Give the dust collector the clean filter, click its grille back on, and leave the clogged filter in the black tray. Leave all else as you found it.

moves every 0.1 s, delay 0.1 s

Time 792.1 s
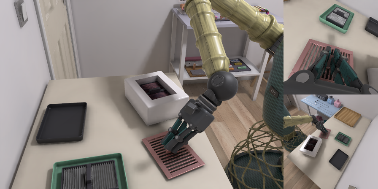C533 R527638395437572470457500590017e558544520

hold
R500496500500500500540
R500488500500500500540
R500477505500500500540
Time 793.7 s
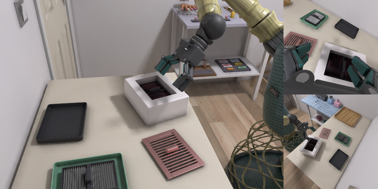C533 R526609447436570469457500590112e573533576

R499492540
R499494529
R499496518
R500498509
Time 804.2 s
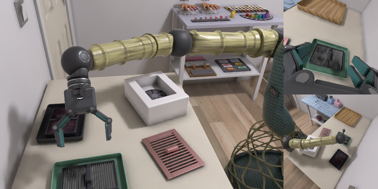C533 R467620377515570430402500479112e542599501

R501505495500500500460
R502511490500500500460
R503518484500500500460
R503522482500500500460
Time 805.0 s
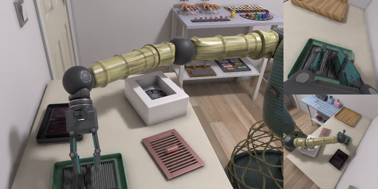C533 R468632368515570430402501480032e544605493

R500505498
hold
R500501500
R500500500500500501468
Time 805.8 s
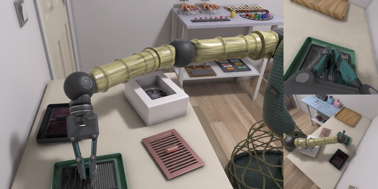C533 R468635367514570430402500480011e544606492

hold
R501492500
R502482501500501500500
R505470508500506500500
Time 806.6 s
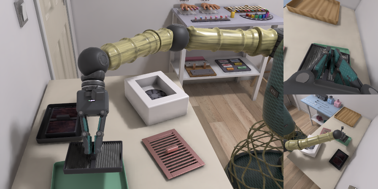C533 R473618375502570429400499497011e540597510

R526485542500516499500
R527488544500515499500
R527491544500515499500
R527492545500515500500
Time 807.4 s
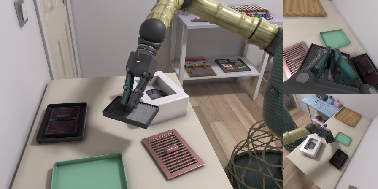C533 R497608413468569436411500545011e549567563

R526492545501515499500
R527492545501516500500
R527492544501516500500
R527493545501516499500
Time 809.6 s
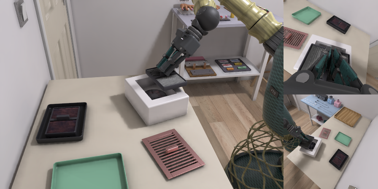C533 R524608464435570470458500591011e577545599

R479507491
R487509493
R493509496
R497510499
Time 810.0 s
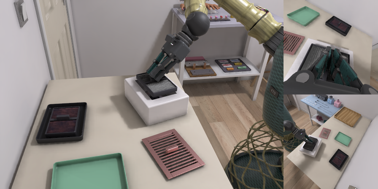C533 R516612460435570470458500591011e572547594

R499512500
R500514500
R500518499
R500519499
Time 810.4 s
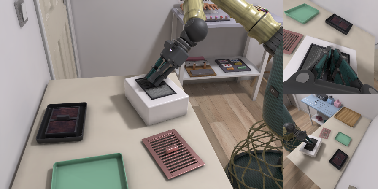C533 R515618460435570470458500591011e570549593

R500516500
R500511500
R500506500
R500503499
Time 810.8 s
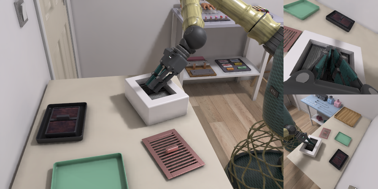C533 R515624460435570470458500591011e568552592

hold
hold
R500502499500500500510
hold
hold
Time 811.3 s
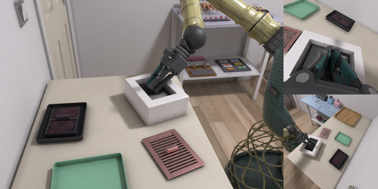C533 R515625460435570470458500591016e568552592

hold
R500496500500500500540
R500487500500500500540
R502476494500500500540
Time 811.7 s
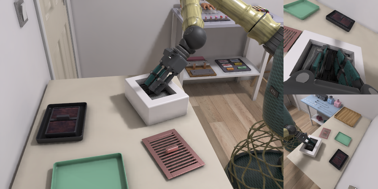C533 R515624460435570470458500591045e568552592

R506465485500500500540e505483489
R510468472501500499539e500481477
R515481459
R518495450
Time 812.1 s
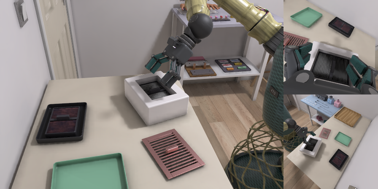C533 R518611451436570470458500591112e569545587

R518504448
R518507448500499500500
R519508449
R519510449
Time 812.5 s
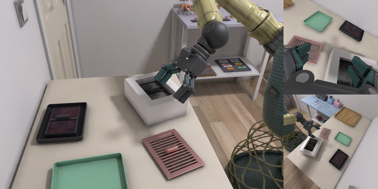C533 R527612428436571470457500590112e564539564

R518512449
R516515453500499499500
R515517461e492508457
R511516472
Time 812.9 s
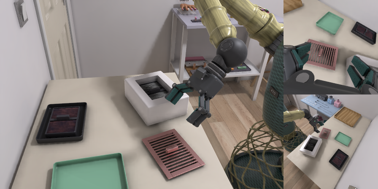C533 R534618406437572470457500590112e561538539

R506513484
R503508492
R501503497
R501501499
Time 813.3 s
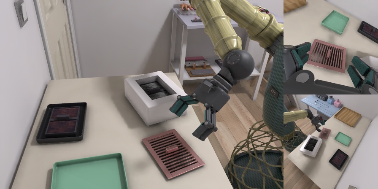C533 R537623400437572470457500590112e559541529

R501501499
hold
R500500500
hold
R498502499500500500460
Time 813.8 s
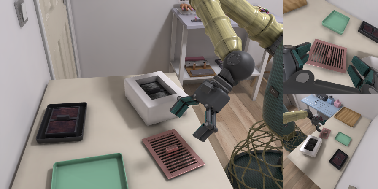C533 R537623399437572470457500590112e559541529

R493507496500500500460
R487514493500500500460
R482521491500500500460
R483522491500500500463
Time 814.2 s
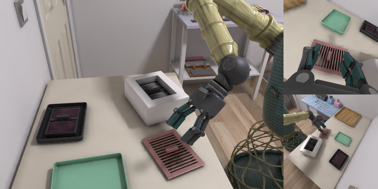C533 R533628397437572470457500590065e557543527

R487521494
R492516496
R495511498
R497508499
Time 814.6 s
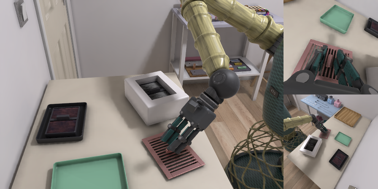C533 R528636395437572470457500590032e554550523

R499504499
hold
R500501500500500500468
hold
hold
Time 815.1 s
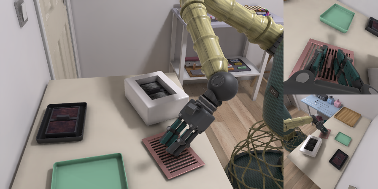C533 R527638395437572470457500590032e553551522

hold
hold
hold
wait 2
R500493500
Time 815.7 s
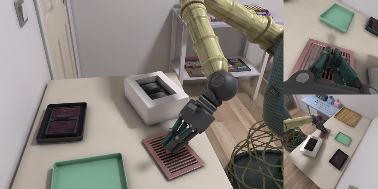C533 R527638395437572470457500590011e553551523

R500484502
R500470508
R501460515
R502456521
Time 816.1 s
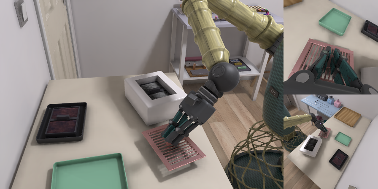C533 R527629397437572470457500590011e555547526

R502457526
R501461531
R501465536500501500500
R502473542
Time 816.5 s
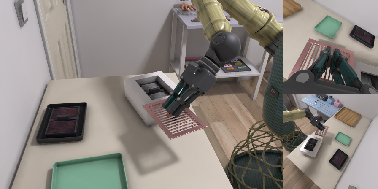C533 R528610410437572470457500590011e561538540

R502481547
R502491549e510501550
R502498550e510506550
R502504550501501500500e511508550
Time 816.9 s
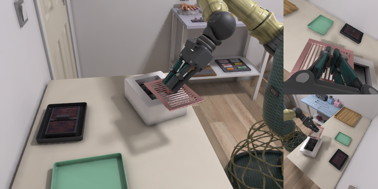C533 R529603430437571470457501590011e566535562

R502506551
R502507551
R502509549
R502510541
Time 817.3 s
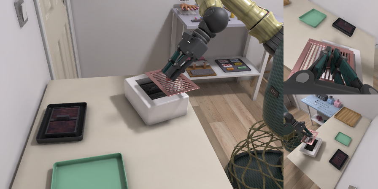C533 R529606453436571470458500591011e572540585

R501510531
R501507520
R501505511
R500503505
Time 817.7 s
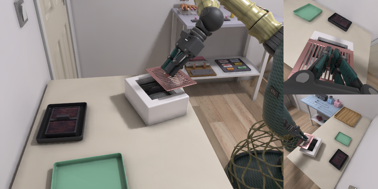C533 R530610466436571471458500591011e577545599

R500502502
R500501500
hold
hold
hold
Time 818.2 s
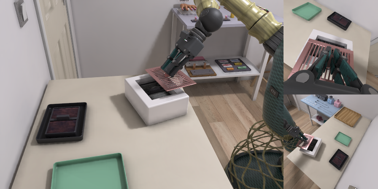C533 R530611466437572471458500591011e578546600

hold
R494501497
R486502493
R477504489e488506489
R473505487e486507487
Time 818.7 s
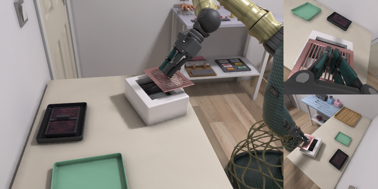C533 R527611465437572471458500591011e576546599

R477506489e488506488
R484506493
R491507496
R496508498
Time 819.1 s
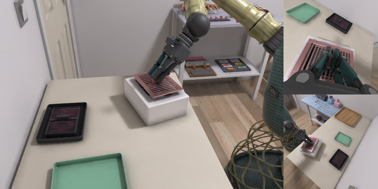C533 R517614461437572471458500591011e571548593

R499508499
R500507500
R501505500
R500504499
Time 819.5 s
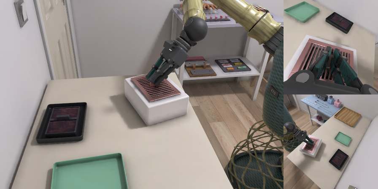C533 R516617460436571471458500591011e569550593

R500503499
R500502500500501500500
hold
hold
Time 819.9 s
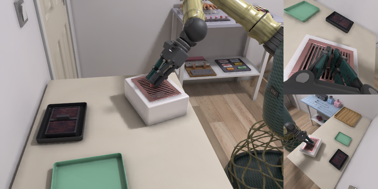C533 R516618460437572471458500591011e569550593

R500507499
R500512499
R500517499
R500520500
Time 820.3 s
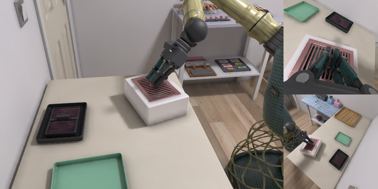C533 R516618460436571471459500591011e569550592

R500521499
R499520499
R499515499
R499509499
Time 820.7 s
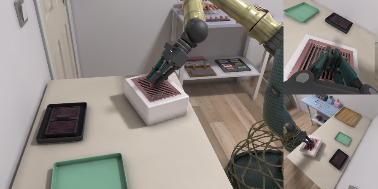C533 R516618460435570471459500591011e569551593

R499505499
R499501499
R499499499
hold
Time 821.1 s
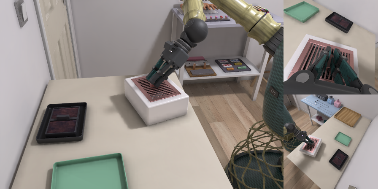C533 R516618460436571471459500591011e569550593

R500498499
hold
hold
R500498499500500500510
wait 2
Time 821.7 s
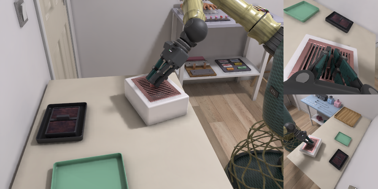C533 R516618460436571471459500591014e569550593

hold
R501496500500500500540
R502488501500500500540
R509477504501500500540
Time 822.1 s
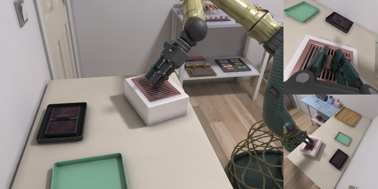C533 R516617460436571471459500591033e570549593

R520466509501500500540
R530462513500500500540e523486519
R536464516500500500539e525488522
R536469516e525488521
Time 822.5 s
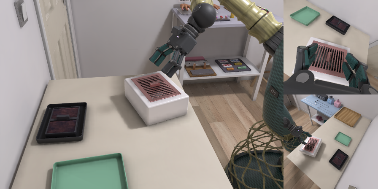C533 R524604464436571471459500591097e577544598

R534471515
R527477512
R517486507
R508493503
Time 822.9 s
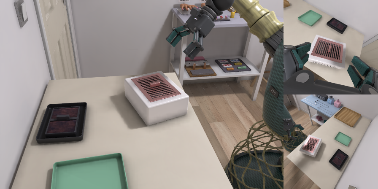C533 R539591470436571471458500591112e588539606

R503497501
hold
hold
hold
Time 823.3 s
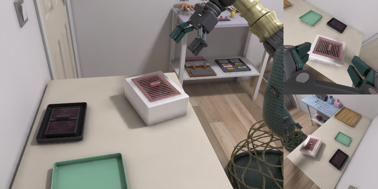C533 R541589471436572471459500591112e589538607

hold
hold
hold
hold
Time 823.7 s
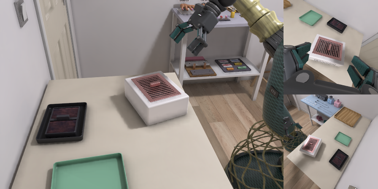C533 R541589471436572471459500591112e589538607

hold
hold
hold
hold
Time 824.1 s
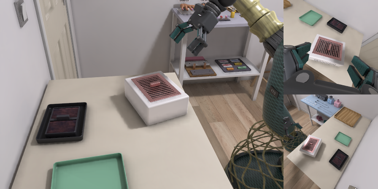C533 R541589471436572471459500591112e589538607

done
